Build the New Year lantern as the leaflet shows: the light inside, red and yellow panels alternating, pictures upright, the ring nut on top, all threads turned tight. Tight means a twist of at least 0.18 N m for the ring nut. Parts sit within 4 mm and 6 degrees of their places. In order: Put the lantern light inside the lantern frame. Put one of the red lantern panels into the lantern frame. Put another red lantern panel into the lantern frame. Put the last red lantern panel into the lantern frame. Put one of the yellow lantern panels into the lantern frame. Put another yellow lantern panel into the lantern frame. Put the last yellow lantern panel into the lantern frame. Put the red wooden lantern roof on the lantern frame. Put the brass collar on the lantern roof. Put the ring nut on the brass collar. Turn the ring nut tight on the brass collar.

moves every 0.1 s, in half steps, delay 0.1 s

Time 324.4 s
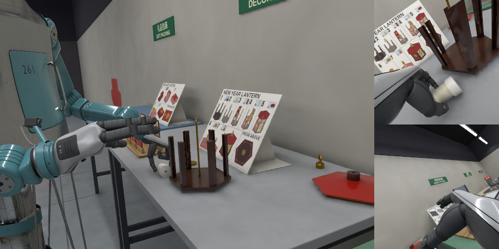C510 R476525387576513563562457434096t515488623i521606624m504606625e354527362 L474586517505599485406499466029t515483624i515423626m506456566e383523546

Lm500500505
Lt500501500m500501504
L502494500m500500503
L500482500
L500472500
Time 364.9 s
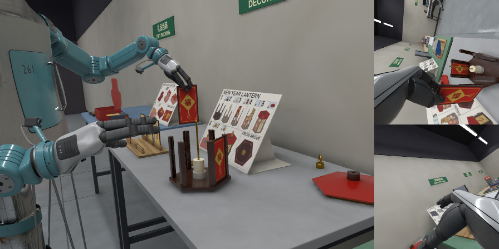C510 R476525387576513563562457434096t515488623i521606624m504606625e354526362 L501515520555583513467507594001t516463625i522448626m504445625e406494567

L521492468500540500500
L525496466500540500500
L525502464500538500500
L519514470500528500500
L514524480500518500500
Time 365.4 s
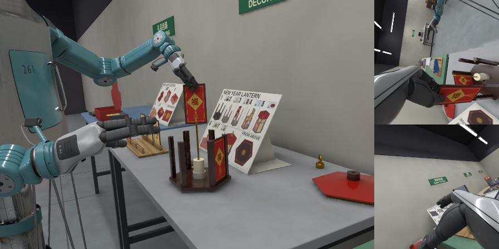C510 R476525387576513563562457434096t515488623i521606624m504606625e354526362 L508514510556583493501508600001t516463625i522448626m504445625e420496560

L506520490
hold
L500500500500500500500
hold
hold
hold
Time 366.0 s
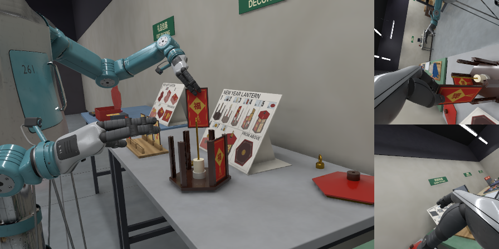C510 R476525387576513563562457434096t515488623i521606624m504606625e354526362 L509517508555583490507508599001t516463625i522448626m504445625e423498557

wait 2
L498506502498498500500
L498510502496494500500
L498510502
L500506500498498498500
L500506500
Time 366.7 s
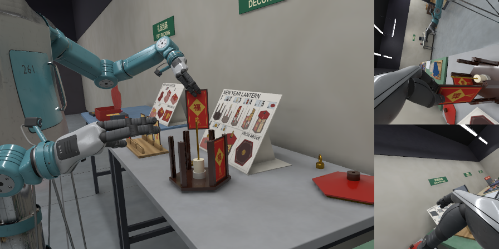C510 R476525387576513563562457434096t515488623i521606624m504606625e354526362 L508518508555583490504510599001t516463625i522448626m504445625e421499557

L500508500
L500510500
L500510500
L500506500
hold
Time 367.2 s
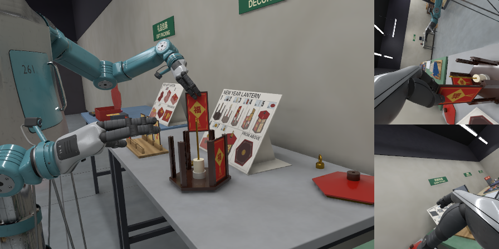C510 R476525387576513563562457434096t515488623i521606624m504606625e354526362 L508520508556582489504510599001t516463625i522448626m504445625e420500557

hold
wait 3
L500516500
L500534500
L500552500
L500562500
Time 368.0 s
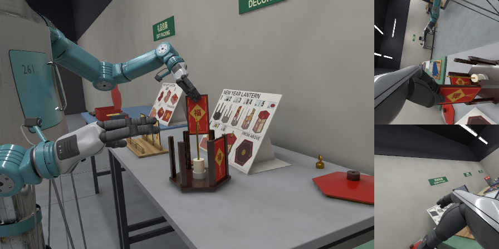C510 R476525387576513563562457434096t515488623i521606624m504606625e354526362 L508524508556582489504510599001t516463625i522448626m504445625e420501556

L500570498500500502500
L500572498
L500572498
L500570500
L500560500
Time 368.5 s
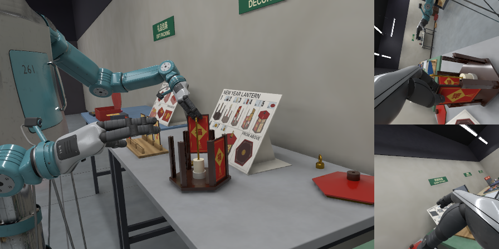C510 R476525387576513563562457434096t515488623i521606624m504606625e354526362 L509542508555583489504510599001t516463625i522448626m504445625e418507553

L498550500
L498536500
L500526500t500496499i499503499
L500514500t500499500i500501500m500501500
Lt500501500i500499500m500499500
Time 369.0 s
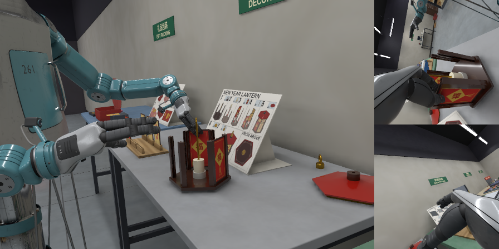C510 R476525387576513563562457434096t515488623i521606624m504606625e354526362 L508554508555583489504510599001t515463625i522448626m504445625e417511549

Lt500501500i500499500m500498500
Lt500502500i500498500m500497500
Lt501503500i500497500m500497500
Lt500505500i500493500m500494500
Lt500507499i500488500m500492500
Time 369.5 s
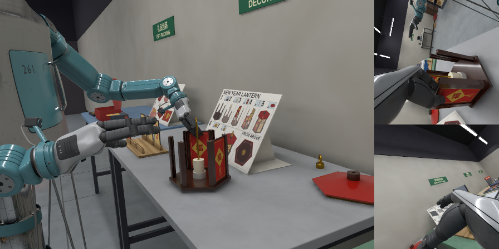C510 R476525387576513563562457434096t515488623i521606624m504606625e354526362 L508554508555583489504510599006t515465625i522446626m504442625e417512549

Lt500505499i500491499m500494500
Lm500497500
Lt500501500
Li499500500
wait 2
L500480500
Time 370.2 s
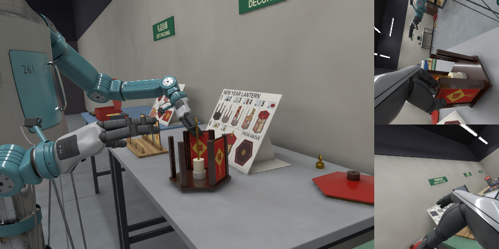C510 R476525387576513563562457434096t515488623i521606624m504606625e354526362 L508554508555583489504510599021t515471625i521435625m504435625e417512549

L498458504500498500500
L486444522500490500500
L473444543500482500500
L467460553500472498500
L467480555500464498500
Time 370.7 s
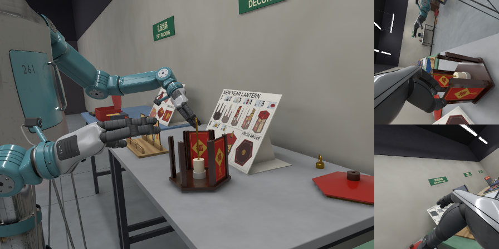C510 R476525387576513563562457434096t515488623i521606624m504606625e354526362 L506544512556583493498510599021t515471625i521436625m504435625e412508555

L467490553500462498500
L467492555500462498500
L465496555500462498500
L465496557500460498500
L463496559502460498500
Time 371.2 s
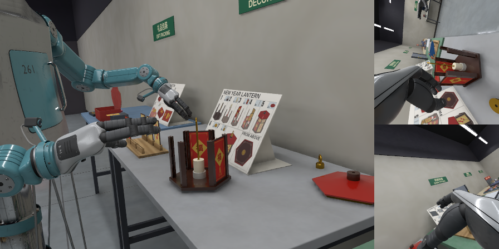C510 R476525387576513563562457434096t515488623i521606624m504606625e354526362 L496541529556582514462510592021t515471625i521436625m504435625e393499567

L463496561500462498500
L461498561500462498500
L459500565500462498500e438516487
L457500569500460498500
L455500575500460498500
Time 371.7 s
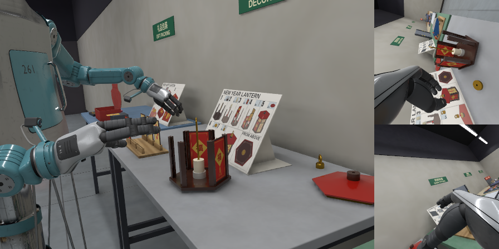C510 R476525387576513563562457434096t515488623i521606624m504606625e354526362 L487540544550581531436511576021t515471625i521436625m504435625e380497568

L451502579502460500500
L450502583502460500500
L446502585500460500500
L444504589500460500500
L440504591500460500500
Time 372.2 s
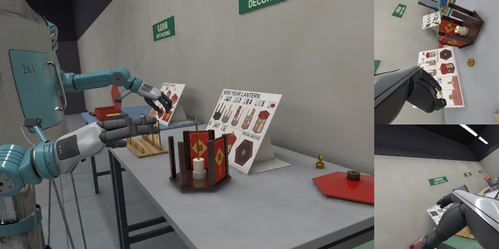C510 R476525387576513563562457434096t515488623i521606624m504606625e354526362 L474540566537580547413512549021t515471625i521436625m504435625e365503561

L440504591500460500500
L438506591500462502500
L438506591500462502500
L436506591502462502500
L436504589502462502500
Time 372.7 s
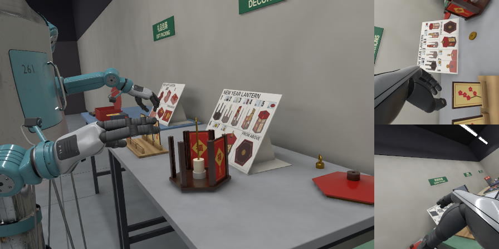C510 R476525387576513563562457434096t515488623i521606624m504606625e354526362 L458541590519581556402512516021t515471625i521436625m504435625e355507554

L434506587500462502500
L434508587500462502500
L432508585500462502500
L430510583500462504500
L427514579500464504500
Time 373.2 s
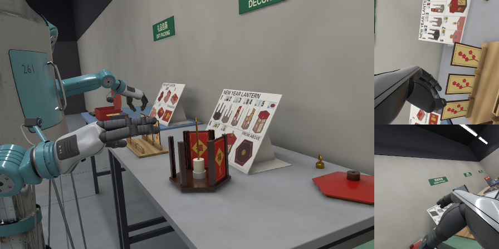C510 R476525387576513563562457434096t515488623i521606624m504606625e354526362 L438543616496581559403510479021t515471625i521436625m504435625e353510550

L431516573502468502500
L445520555502478502500
L463522535500488502500
L480514516
hold
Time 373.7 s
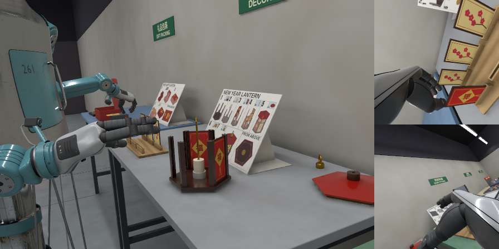C510 R476525387576513563562457434096t515488623i521606624m504606625e354526362 L423547630482581556409508460021t515471625i521436625m504435625e354511549

hold
hold
hold
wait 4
L500518500t500498500
L500534500502500500500t500495499i500502500m500501500
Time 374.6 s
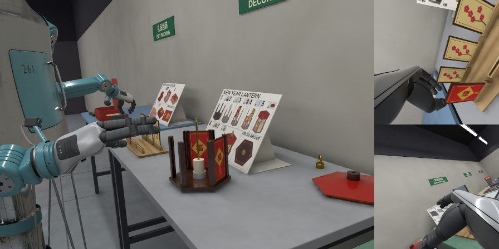C510 R476525387576513563562457434096t515488623i521606624m504606625e354526362 L423548631482580557409508460021t515471625i521436625m504435625e354511549

L500542500t500497500m500502500
L502538498t500497500m500501500
L502524498t500497499i500502499m500501499
L500510500t500499500i500501500m500501500
Lt500498499i500502499
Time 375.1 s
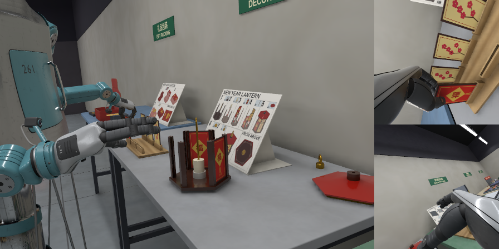C510 R476525387576513563562457434096t515488623i521606624m504606625e354526362 L423556630482580557409509460014t515466624i521438625m504437625e356514547

Lt500500501i500500501
Lt500497500i500504500m500505500
hold
Lt500495500i500505500m500505500
Li500505500m500505500
Lt500496500i500505500m500505500
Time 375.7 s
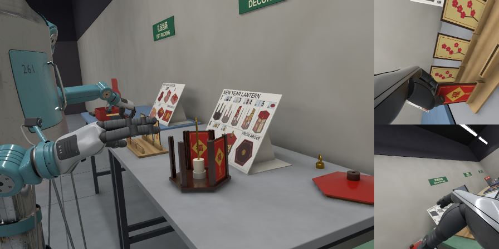C510 R476525387576513563562457434096t515488623i521606624m504606625e354526362 L423556630482580557409509460005t515463624i521443625m504442625e356514547

Lt500496500i500505500m500505500
Lt500498499i500501499m500501499
L500498500t500496498i500501499
L500486500
L500470500
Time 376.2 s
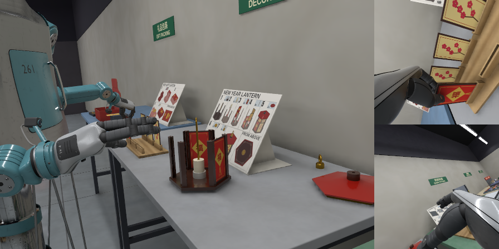C510 R476525387576513563562457434096t515488623i521606624m504606625e354526362 L423556630482580557409509460002t515462625i521446625m504445625e356514547

L500460500t500497499
L500462500
L500476500
hold
hold
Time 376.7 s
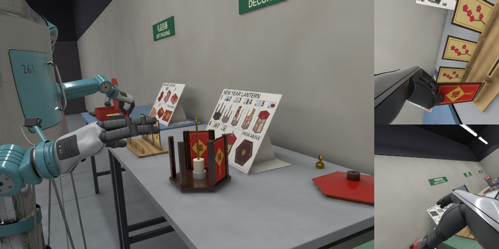C510 R476525387576513563562457434096t515488623i521606624m504606625e354526362 L423548630482580557409509460002t515461624i521445625m504444625e354511549

hold
L508484490
L520468476500502500500
L539456453498506502500
L553454435494512504500
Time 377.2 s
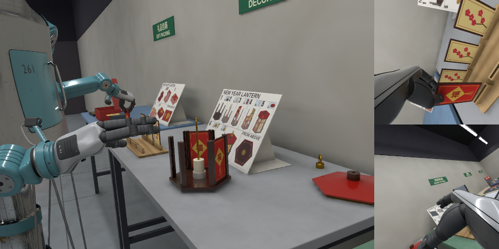C510 R476525387576513563562457434096t515488623i521606624m504606625e354526362 L425545628483580557409509460002t515461624i521445625m504444625e354511549

L561454421492518504500
L562458415492522504500
L562462411492526504500
L560464411490530502500
L556466411490534502500
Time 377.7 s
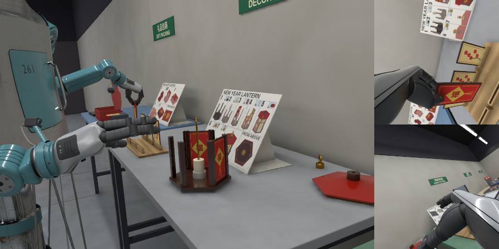C510 R476525387576513563562457434096t515488623i521606624m504606625e354526362 L440534608489583555403504475002t515461624i521445625m504444625e356509552

L552470411490538500500
L548474415492540500500
L545476421492540498500
L541480427492540496500
L537482431492540496500
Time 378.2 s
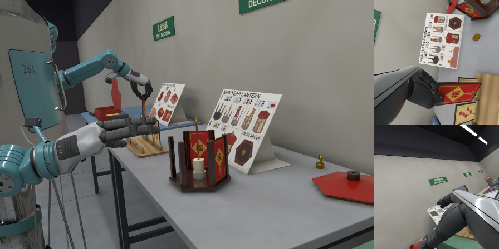C510 R476525387576513563562457434096t515488623i521606624m504606625e354526362 L454526585506586550400502508002t515461624i521445625m504444625e359505557

L533484435494540496500
L531484437494540496500
L529486439494540494500
L527488441496540494500
L525488446496540494500
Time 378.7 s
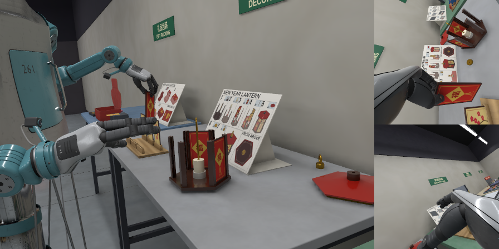C510 R476525387576513563562457434096t515488623i521606624m504606625e354526362 L463522567525588540410507543002t515461624i521445625m504444625e362501561

L525488448496538494500
L523490450496538494500
L523492450496540494500
L521490450498540494500
L521492450498540494500
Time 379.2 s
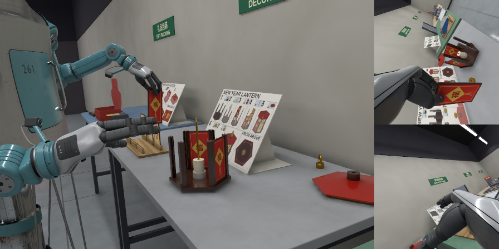C510 R476525387576513563562457434096t515488623i521606624m504606625e354526362 L470519553542587525431513571002t515461624i521445625m504444625e366498565

L519492452498540496500
L519492454498540496500
L519492454498538494500
L519494454498538494500
L517494454498540494500
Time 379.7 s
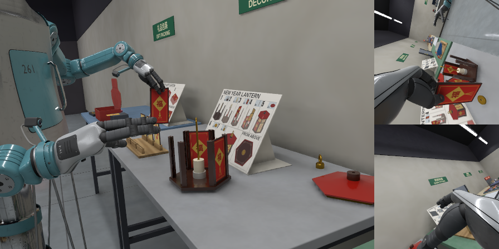C510 R476525387576513563562457434096t515488623i521606624m504606625e354526362 L475517539551585507461516590002t515461624i521445625m504444625e375493569

L517494456498540494500
L517494456500540494500
L517496456500540496500
L517496456500540496500
L515496456500538494500
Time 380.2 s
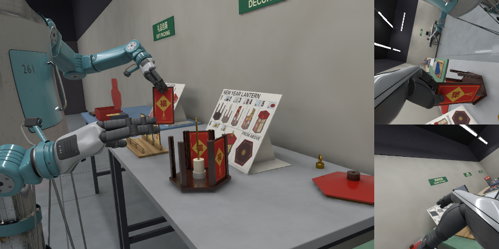C510 R476525387576513563562457434096t515488623i521606624m504606625e354526362 L480515527554583487496518598002t515461624i521445625m504444625e387488572

L515496456500538494500
L515496456500540496500
L515496456500540496500
L515496456500540496500
L515498456502540496500
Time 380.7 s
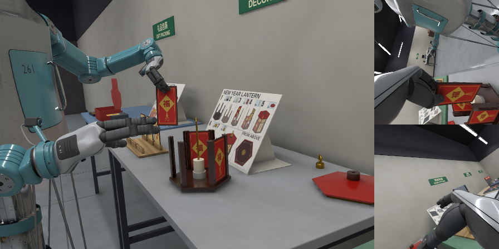C510 R476525387576513563562457434096t515488623i521606624m504606625e354526362 L483514514550581468531517593002t515461624i521445625m504444625e404494567

L515498458502540496500
L513498458502538496500
L513498456502538496500
L513500456502538496500
L511500456502540496500
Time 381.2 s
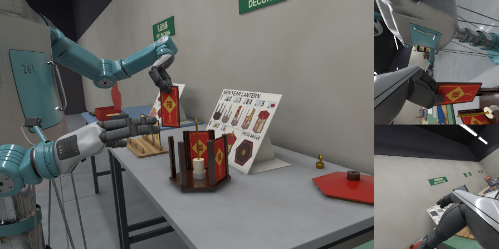C510 R476525387576513563562457434096t515488623i521606624m504606625e354526362 L486514502539579453563514576002t515461624i521445625m504444625e421498557

L511500458504540498500
L511502456504538498500e559482461
L511504450502538498500e555470465
L509508444502536496500e551468465
L507512450502526498500e539482465
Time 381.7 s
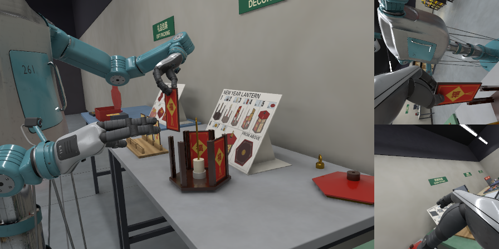C510 R476525387576513563562457434096t515488623i521606624m504606625e354526362 L489515488520580443588511546002t515461624i521445625m504444625e440493544

L505518460502516498500e525498470
L502514478
L500504492500502500500
hold
L500500502500500500500
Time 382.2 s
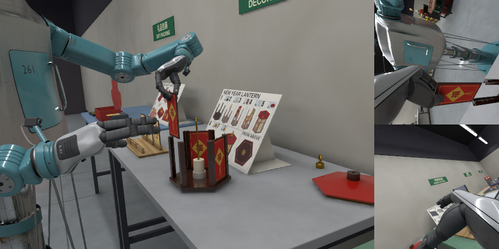C510 R476525387576513563562457434096t515488623i521606624m504606625e354526362 L489517481515580442592510537002t515461624i521445625m504444625e443493540

hold
hold
hold
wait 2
L502504500500502500500
L502508500
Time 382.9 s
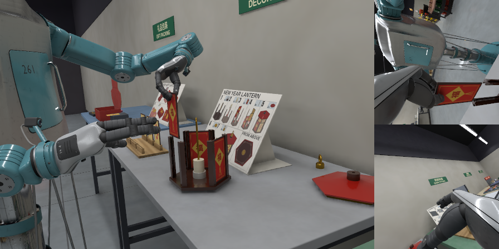C510 R476525387576513563562457434096t515488623i521606624m504606625e354526362 L489517482515580442592510537002t515461624i521445625m504444625e443493540

L500508500502502500500
L500506500
L500506500
L500508500
L500510500
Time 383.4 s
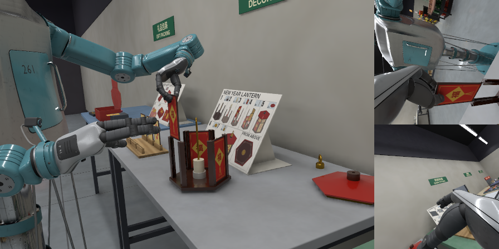C510 R476525387576513563562457434096t515488623i521606624m504606625e354526362 L489519482514580442593509536002t515461624i521445625m504444625e443493539

L500510500
hold
hold
hold
hold
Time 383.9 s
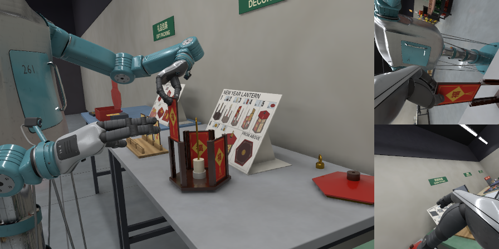C510 R476525387576513563562457434096t515488623i521606624m504606625e354526362 L489521482514581442593509536002t515461624i521445625m504444625e443494539

hold
hold
L500516500
L500534500
L500554498
L500564498
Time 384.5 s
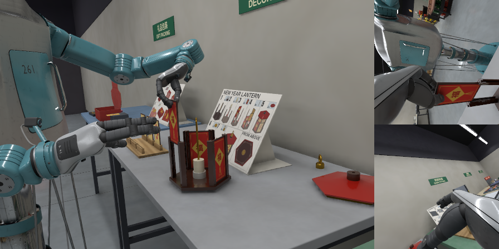C510 R476525387576513563562457434096t515488623i521606624m504606625e354526362 L489526482514580442593509536002t515461624i521445625m504444625e442497538

L500570500
L498572502
L500572500
L500570498
L500562500
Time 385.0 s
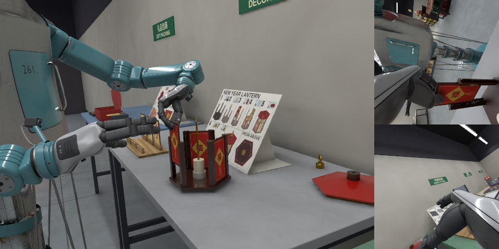C510 R476525387576513563562457434096t515488623i521606624m504606625e354526362 L489542481514580442593510536002t515461624i521445625m504444625e441501535

L500550500
L500536502
L500526500t501498500
L500514500t500499500i500501500
Lt500501500i500499500m500499500
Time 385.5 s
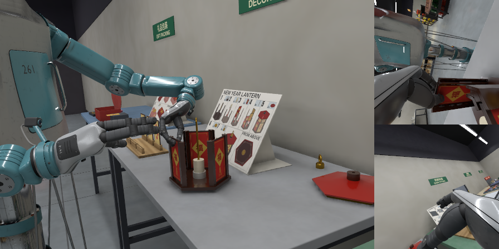C510 R476525387576513563562457434096t515488623i521606624m504606625e354526362 L489554481514580442593509536002t515461624i521445625m504444625e441505531

Lt500501500i500498500m500498500
Lt500502500i500498500m500497500
Lt500503500i500497500m500497500
Lt500506500i500494500m500494500
Lt500507500i500493500m500494500
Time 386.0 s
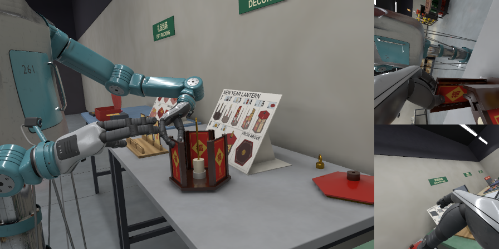C510 R476525387576513563562457434096t515488623i521606624m504606625e354526362 L489555481514580442593509536009t515465624i521441625m504440625e441505531

hold
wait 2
Lt500501500
hold
hold
L500480500e500490512
